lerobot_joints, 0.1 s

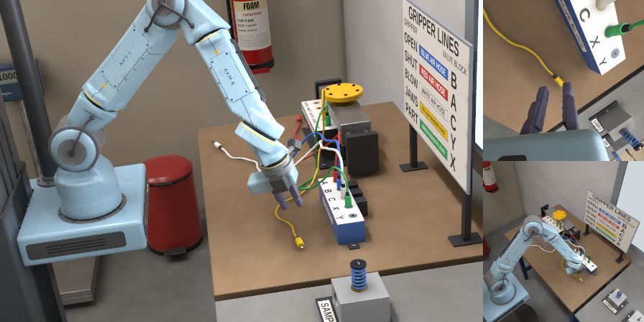R joints 5 39 -32 113 -104 -40 -145, 532 -212 98, 32 6 -95, 90 -34 28, 24. Torso joints 509. Camera 370 -1591 870, 4 90 -43, 99 -9 -11
{"j1.pos": 5.3, "j2.pos": 38.6, "j3.pos": -31.7, "j4.pos": 113.2, "j5.pos": -104.4, "j6.pos": -40.1, "j7.pos": -145.3, "grip.pos": 33, "t1.pos": 509.3}

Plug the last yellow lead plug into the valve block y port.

{"j1.pos": 0.7, "j2.pos": 41.8, "j3.pos": -35.5, "j4.pos": 111.1, "j5.pos": -111.6, "j6.pos": -39.4, "j7.pos": -143.2, "grip.pos": 33, "t1.pos": 509.3}
